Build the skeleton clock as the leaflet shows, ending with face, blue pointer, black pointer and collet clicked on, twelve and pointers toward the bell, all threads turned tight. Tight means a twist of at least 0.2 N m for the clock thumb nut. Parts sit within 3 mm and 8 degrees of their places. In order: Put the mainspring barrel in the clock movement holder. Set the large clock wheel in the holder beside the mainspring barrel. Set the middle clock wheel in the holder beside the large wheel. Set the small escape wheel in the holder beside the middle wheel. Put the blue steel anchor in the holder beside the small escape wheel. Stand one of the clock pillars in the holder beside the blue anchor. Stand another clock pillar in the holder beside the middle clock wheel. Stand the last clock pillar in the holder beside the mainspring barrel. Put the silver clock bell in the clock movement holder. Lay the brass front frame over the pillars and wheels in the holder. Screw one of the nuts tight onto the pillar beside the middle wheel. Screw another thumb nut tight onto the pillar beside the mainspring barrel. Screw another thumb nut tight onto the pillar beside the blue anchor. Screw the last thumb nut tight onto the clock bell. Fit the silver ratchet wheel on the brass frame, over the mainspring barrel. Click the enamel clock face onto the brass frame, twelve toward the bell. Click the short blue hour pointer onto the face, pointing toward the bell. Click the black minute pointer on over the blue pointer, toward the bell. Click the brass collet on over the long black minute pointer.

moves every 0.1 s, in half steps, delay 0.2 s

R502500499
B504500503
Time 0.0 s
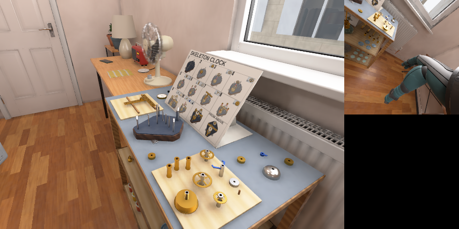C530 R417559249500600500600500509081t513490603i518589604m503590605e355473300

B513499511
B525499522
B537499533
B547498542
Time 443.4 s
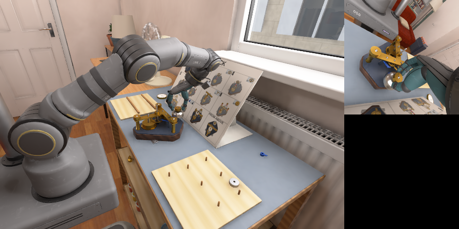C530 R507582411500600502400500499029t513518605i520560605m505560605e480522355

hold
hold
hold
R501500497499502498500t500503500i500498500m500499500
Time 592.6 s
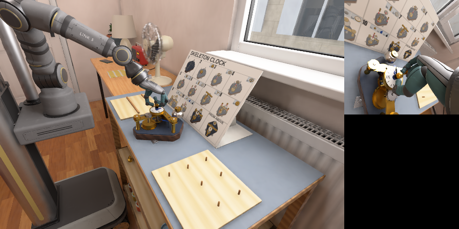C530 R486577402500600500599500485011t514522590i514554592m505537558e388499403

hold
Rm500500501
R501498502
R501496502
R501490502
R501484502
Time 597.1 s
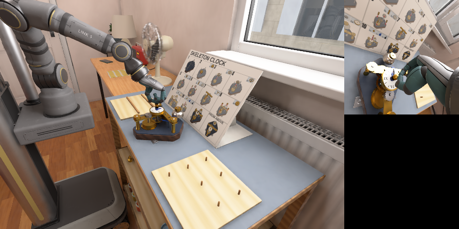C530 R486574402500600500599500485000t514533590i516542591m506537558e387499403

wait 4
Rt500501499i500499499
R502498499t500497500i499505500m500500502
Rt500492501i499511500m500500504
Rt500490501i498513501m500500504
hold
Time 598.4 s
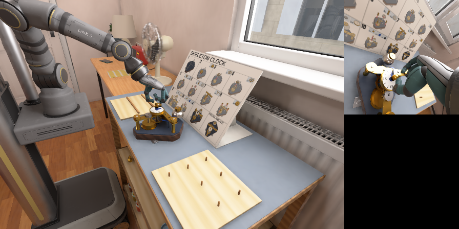C530 R487574402500600500599500485010t514523591i514556592m506537562e387499403

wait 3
R501504502
R501510502
R501514502
R500516500
R500514500
R500510500
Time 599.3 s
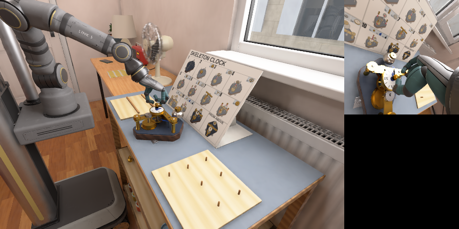C530 R487575402500600500599500485010t514523591i514556592m506537562e388499403

R501506502
hold
hold
hold
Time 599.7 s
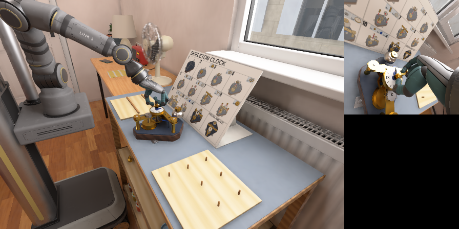C530 R487577402500600500599500485010t514523591i514556592m506537562e388499403

Rt500503500i500497500
Rt501505500i501494500
hold
Rt500503500i501494500
Rt500497500i501494500
Rt500498499i500498499
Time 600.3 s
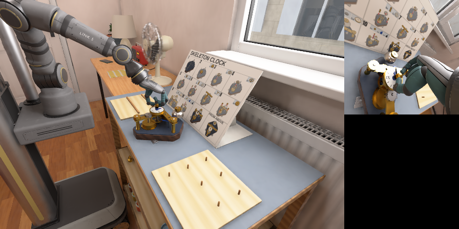C530 R486577402500600500599500485005t515526591i515551592m506537562e388499403

Rt500501498i500498497m500500498
Ri500498497m500500497
R500500500t500504499i500496498
Rm500500497
Rt500502500m500500497
Ri501497499
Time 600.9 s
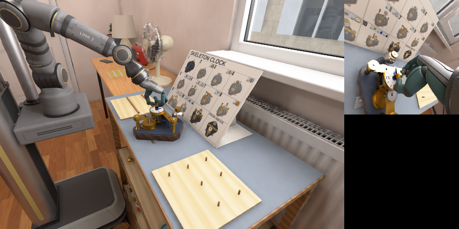C530 R487577402500600500599500485004t514526590i515549591m506537559e388499403

Rm500500498
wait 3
R500498500
R500496500
R500494500
hold
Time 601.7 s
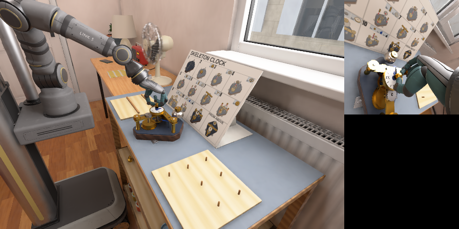C530 R487577402500600500599500485004t514526590i516549592m506537556e388499403

hold
Rt501502499
R501498502
hold
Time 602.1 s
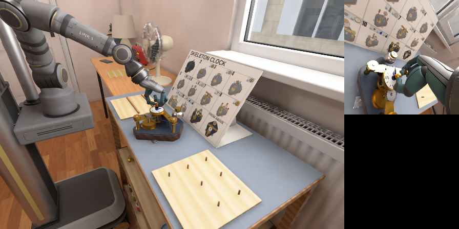C530 R487576402500600500599500485004t515526590i516549592m506537556e388499403

Rt500503499i500495498
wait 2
Rt501501500i501498499
Rt501500500i501500500
Rt500499500i500501500
Rt500498500i500502500
Rt500497500i500502499
Rt500497500i500503499
Rt499492500i499510499m500500503
Rt499488501i498514500m500500504
Rt498487503i497517501m500500505
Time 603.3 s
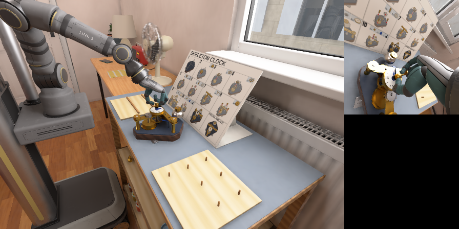C530 R487576402500600500599500485009t515523590i516552592m506537556e388499403

Rt499490502m500500504
Rt499495500
hold
R500492500
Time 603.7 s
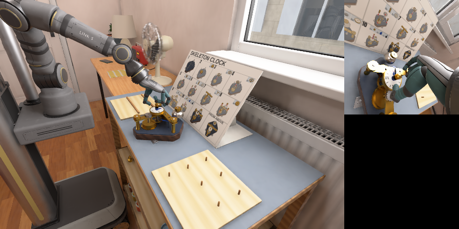C530 R487576402500600500599500485031t513509593i513569593m506537561e388499403

R500478500
R500458500
R498438501
R492418503500502500500
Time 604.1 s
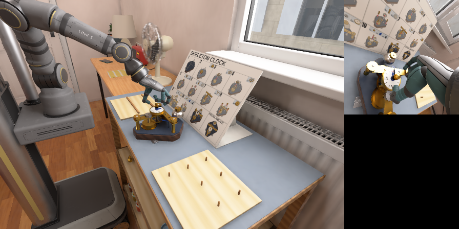C530 R486574402500600500599500485032t513508592i512570593m506537562e388499403

R483404506500506500500
R475404509500508500500
R467414511500510500500
R466430509501510502500
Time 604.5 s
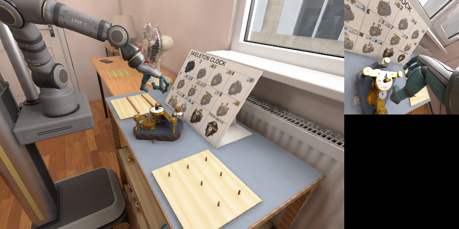C530 R485561403500600500599500483032t513508592i512570593m506537562e383497405

R468448508501510502500
R474468507
R480484505500506500500
R487496506
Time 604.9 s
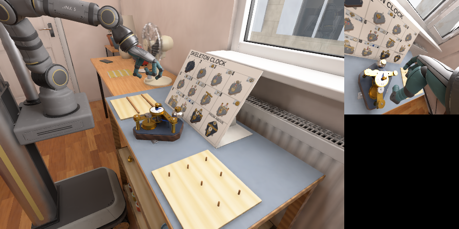C530 R479549404500600500597500477032t513508592i512570593m506537562e376495409

R493504504
hold
R500504500
hold
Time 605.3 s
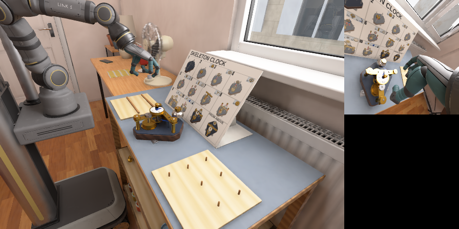C530 R477549405500600500597500475032t513508592i512570593m506537562e373495409

hold
hold
hold
hold
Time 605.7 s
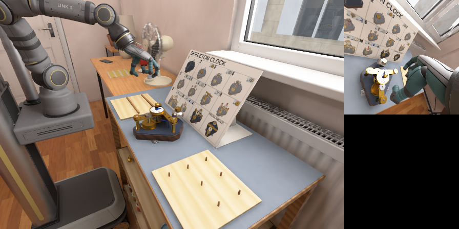C530 R477549405500600500597500475032t513508592i512570593m506537562e373495409

hold
hold
hold
hold
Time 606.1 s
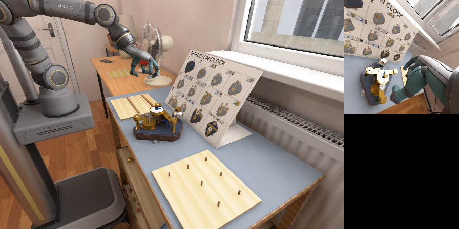C530 R477549405500600500597500475032t513508592i512570593m506537562e373495409

done
